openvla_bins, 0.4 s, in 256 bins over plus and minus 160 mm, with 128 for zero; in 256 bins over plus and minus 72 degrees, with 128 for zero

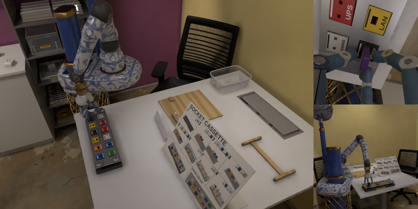R -372 55 1321, 8 79 61, -99 14 -5, 27, tips 0 -24 147, 17 11 145, -16 12 144. Base. Camera 962, -2 -77 -64

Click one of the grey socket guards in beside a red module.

128 123 123 128 128 128 59 128 128 128 129 128 129 127 127 129 128 128 128
